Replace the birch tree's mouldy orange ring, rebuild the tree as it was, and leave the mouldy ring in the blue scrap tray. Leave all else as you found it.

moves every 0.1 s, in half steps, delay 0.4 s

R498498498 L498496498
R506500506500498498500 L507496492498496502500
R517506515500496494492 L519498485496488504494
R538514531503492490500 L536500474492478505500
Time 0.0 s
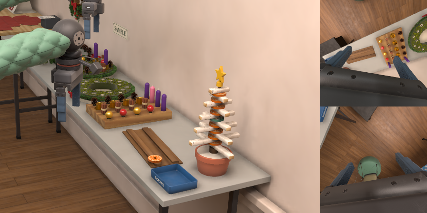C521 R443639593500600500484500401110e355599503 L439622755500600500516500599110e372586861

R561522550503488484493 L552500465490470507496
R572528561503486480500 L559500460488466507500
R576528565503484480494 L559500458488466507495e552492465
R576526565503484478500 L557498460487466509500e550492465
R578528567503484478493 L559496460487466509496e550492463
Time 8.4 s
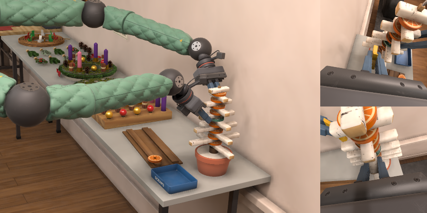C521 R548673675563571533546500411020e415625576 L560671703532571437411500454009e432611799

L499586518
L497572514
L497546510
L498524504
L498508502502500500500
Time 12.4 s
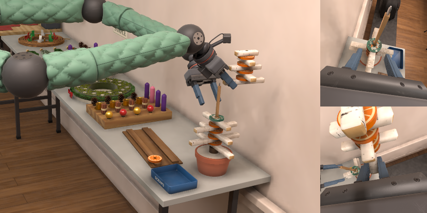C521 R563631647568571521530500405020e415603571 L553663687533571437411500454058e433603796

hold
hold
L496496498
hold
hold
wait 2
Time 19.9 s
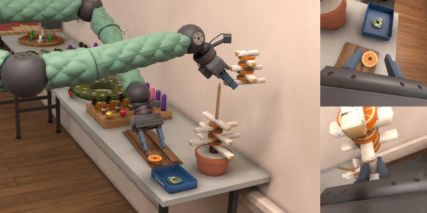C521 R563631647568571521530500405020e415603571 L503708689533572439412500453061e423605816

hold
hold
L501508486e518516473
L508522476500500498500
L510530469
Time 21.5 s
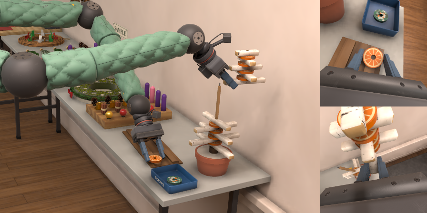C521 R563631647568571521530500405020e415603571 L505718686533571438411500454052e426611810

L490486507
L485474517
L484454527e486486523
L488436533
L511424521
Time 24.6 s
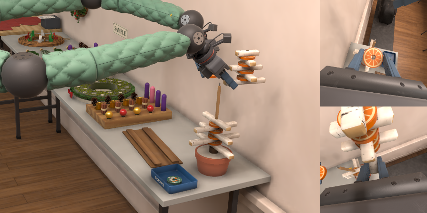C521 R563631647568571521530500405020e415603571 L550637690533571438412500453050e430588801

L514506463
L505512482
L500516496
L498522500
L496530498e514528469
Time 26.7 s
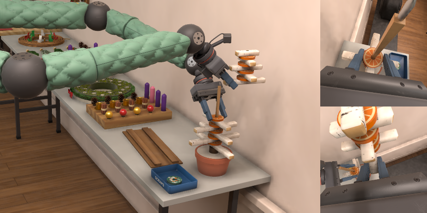C521 R563631647568571521530500405020e415604571 L557672678533571437412500453050e437607786

L498496498500500500500
hold
hold
hold
hold
hold
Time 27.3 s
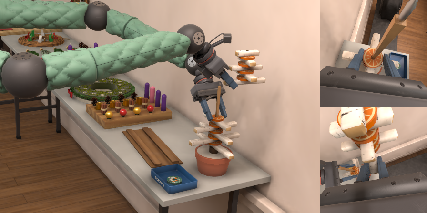C521 R563631647568571521530500405020e415604571 L557672678533571438412500453050e437607786

R494496502 L494488506
R491496509500498500500 L487478515
R485498521500494500500 L480462535
R478498535500492500500 L468450558
R469502548502490500500 L465458580500500500497e478488555
R462504566502486500500 L464480594500500500496
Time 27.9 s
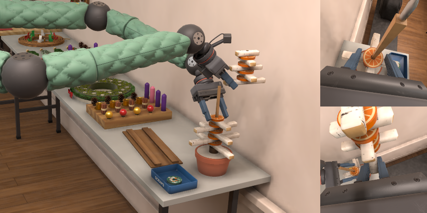C521 R563632647568571521531500405020e415604571 L557671679533571438412500453061e436606788

R460506568500486500500 L474516589
R461508570500486500500 L491552574500502500497
R466510560502488500500 L506576557
R471514548502492500500 L515590547500500500497
R478512533 L516592539
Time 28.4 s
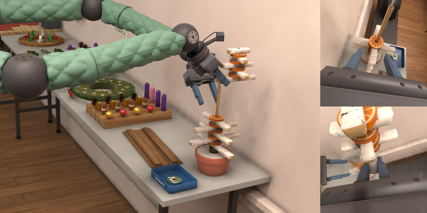C521 R557632658565571527538500408020e416604572 L550663696534571438412500453057e429600804

R485506521500498498500 L518590539502500500497
R489500511 L516584539
L512570531e511560461
L509554523500498498497e508550464
R496496498 L505532514e510540467
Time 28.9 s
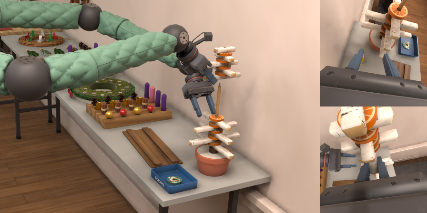C521 R549637674562571533546500411020e416607574 L553687713533571437411500454048e426618809

L501514508500500500500
L500500500
R496494498
hold
hold
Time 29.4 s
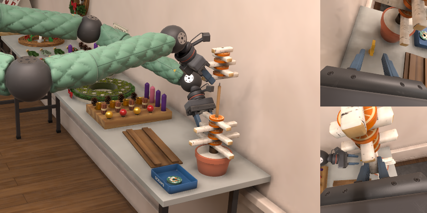C521 R548638675563571533547500412020e416607574 L556704721533571438412500453045e426626806

R496504498 L500504494500500500496
R496512498 L505512484500500500486
R498520498 L510524473
R498522498 L514532465502500498494
R496520498 L514530467
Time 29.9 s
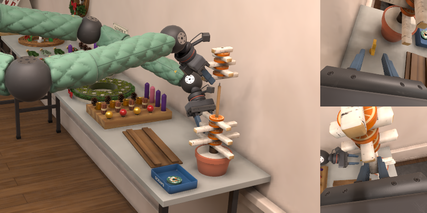C521 R548638675563571533547500412020e416607574 L556705720533571437411500454045e426627805

R496516498 L510522477500498500497
L505512484
L503506488
L501500492
R496496498
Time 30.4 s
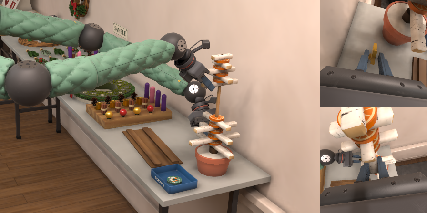C521 R548644675563571533547500412020e416610574 L560712713533571438411500454022e429632797

hold
L496494500500500500478
hold
hold
hold
hold
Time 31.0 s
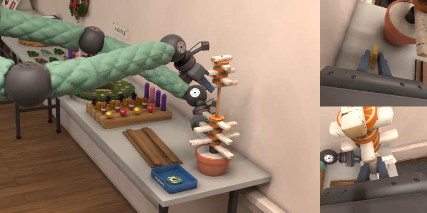C521 R548645675563571533547500412020e416611574 L561715711533571438412500453022e430634793

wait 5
L498494500
hold
hold
L498494498
hold
L496492498
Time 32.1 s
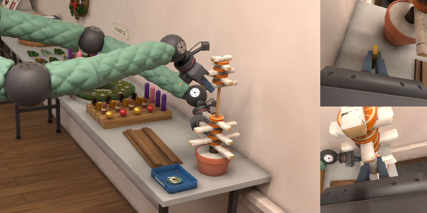C521 R548645675563571533547500412020e416611574 L561715712533571437412500453009e430634793

R496504498 L496480498
R496514498 L496462498
R496532498 L494434496
R496544498 L491414487
R496552500 L489400483
R496552500 L487400481e508454495
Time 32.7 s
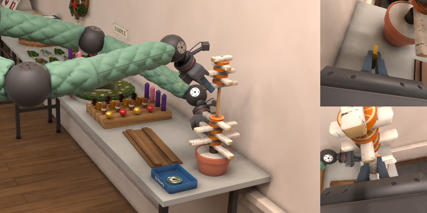C521 R548646675563571533547500412020e416612574 L561712711533571437412500453009e430632795

R496556498 L487396481
R496554498 L485396479
R496550498 L485396481
R496538498 L485400481
R498526498 L487400479
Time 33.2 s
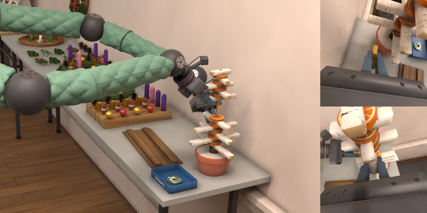C521 R548660675563571533547500412020e416619574 L559689708533571438412500453009e430616801

R496516498 L485396479e511460483
R496504498 L485400481e509460481
L485400479e509464479
L482404475e510466477
L478406469
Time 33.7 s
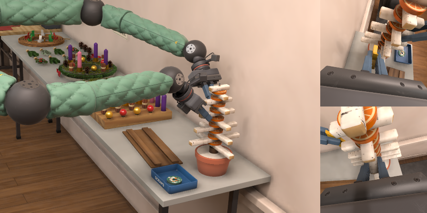C521 R548671675563571533547500412020e415624575 L556665703533571438412500453009e429604804

L480422469
L482438473
L485458481
L491472487
L494484494
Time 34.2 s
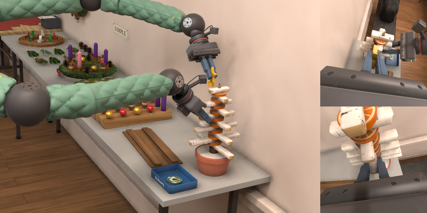C521 R548672675563571533547500412020e415625575 L551637696533571438412500453009e428587804

hold
hold
hold
hold
L496498498
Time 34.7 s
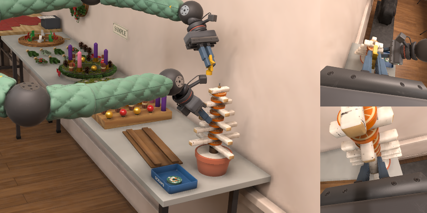C521 R548672675563571533547500412020e415625575 L549629693533571438412500453009e428584804

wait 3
L501496488
L505496478
L514496463
L521496453
L521498447
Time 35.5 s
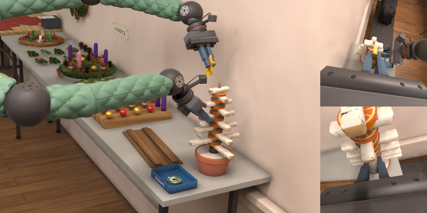C521 R548672675563571533547500412020e415625575 L549630693533571438412500453009e428585803

L521498451
L517502461
L508506476
L501512488500500498500
L498516496
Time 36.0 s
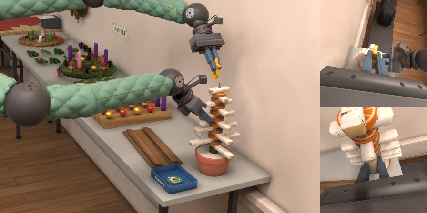C521 R548672675563571533547500412020e415625575 L555630682533571437412500453009e434586791

L496518500
L496514500
hold
hold
L498498498e512510471
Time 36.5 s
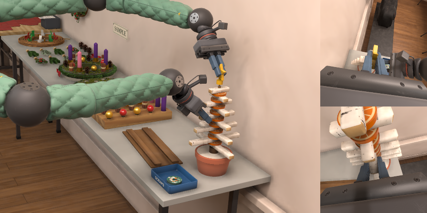C521 R548672675563571533547500412020e415625576 L557634677533570437412500453009e435588788

L498492498
L496490498
hold
hold
R496496500500500500518 L496490500500500500518
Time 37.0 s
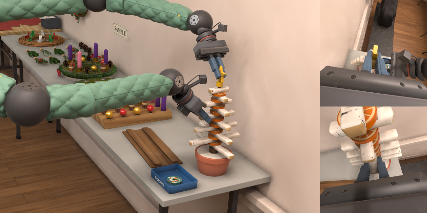C521 R548672675563571533547500412020e415625576 L557634677533571437412500453009e436587787

hold
hold
hold
R490496495 L494494502
R481496489 L491484509
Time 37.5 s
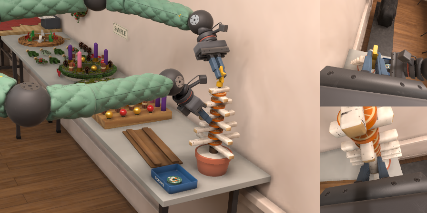C521 R548673675562571533547500412037e415625575 L557634677533571437412500453024e435587788

R459492477 L484466525
R434490466 L473446540
R420488459 L467436550
R416488459 L467432552
R422492461500500502500 L471442548
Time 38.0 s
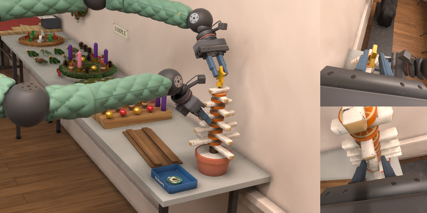C521 R546672674563571533547500412038e414625573 L557632679533571437412500453027e435586789

R438496468 L477452539
R457498477 L484468527
R473498484 L491476515
R483496491 L493484508
hold
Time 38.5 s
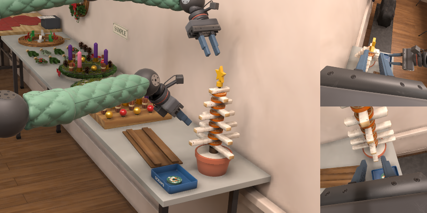C521 R525670663563570533547500412038e403624551 L549616693533571437412500453027e427579804

hold
L494496498
hold
hold
hold
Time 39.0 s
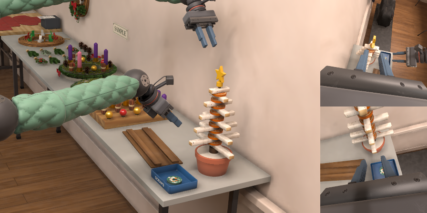C521 R520670660562571533547500412038e401624548 L547612696533571437412500453027e426578806

hold
hold
hold
hold
hold
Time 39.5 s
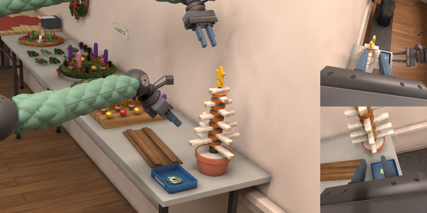C521 R520670660562571533547500412038e401624548 L547612696533571437412500453027e425578806

hold
hold
hold
hold
hold
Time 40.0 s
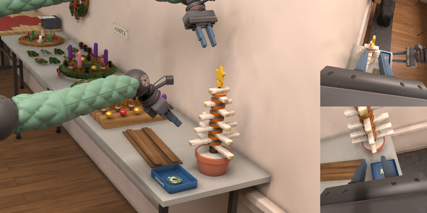C521 R520670660562571533547500412038e401624548 L547612696533571437412500453027e425578806

done
